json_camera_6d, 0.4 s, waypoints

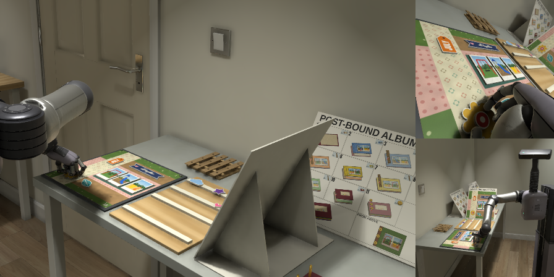R -422 113 1647, 2 82 58, 98 11 -19, 17, tips 13 18 91, 15 59 91, 6 37 56, -9 35 49. Base. Camera 1509, 3 -94 -35
{"arm": {"position": [-0.422, 0.113, 1.647], "rotation": [0.215, -0.569, 0.794, 0.976, 0.105, -0.189], "gripper": 0.017, "thumb": [0.013, 0.018, 0.091], "index": [0.015, 0.059, 0.091], "middle": [0.006, 0.037, 0.056], "ring": [-0.009, 0.035, 0.049]}, "base": [0.000, 0.000, 0.000]}

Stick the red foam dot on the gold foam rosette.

{"arm": {"position": [-0.422, 0.104, 1.643], "rotation": [0.215, -0.569, 0.794, 0.976, 0.105, -0.189], "gripper": 0.017, "thumb": [0.013, 0.019, 0.091], "index": [0.014, 0.060, 0.091], "middle": [0.006, 0.037, 0.060], "ring": [-0.009, 0.034, 0.054]}, "base": [0.000, 0.000, 0.000]}
